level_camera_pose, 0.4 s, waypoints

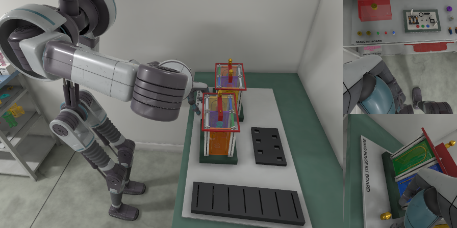R 99 719 865, 28 93 -26, 77 -6 63, 28, tips 21 24 153, 22 91 155, 9 54 93. L -202 858 1009, -63 66 -41, -71 -71 -4, 0, tips 30 -55 100, 26 -60 154, 8 -54 93. Base. Camera 1635, -5 65 76, 100 7 0
R525680466528593474577494563028t500500500i500500500m500500500 L449714502437566459429429496000t500500500i500500500m500500500 B500500500

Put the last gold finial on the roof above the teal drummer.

R525680466528593475577494563026t500502500i500499500 L449715502i500501500
